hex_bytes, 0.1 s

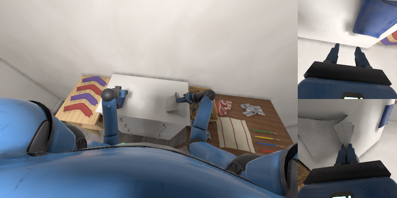R 236 690 391, -62 74 25, -77 -64 -1, 8. L -197 623 432, 9 77 64, -99 0 15, 50. Base. Head 9 59. Camera 1172, 0 86 51, 100 0 0

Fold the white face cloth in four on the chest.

8067807F077C82A825F27800800800800800800790800800800800800
